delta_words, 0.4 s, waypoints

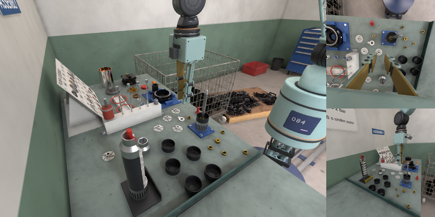R 85 321 583, 2 100 0, 44 -1 -90, 31. Base. Camera 508, 0 55 83, 100 1 0

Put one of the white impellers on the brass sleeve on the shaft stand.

R left 18 down 123 ccw 4 tipleft 1 B500500500
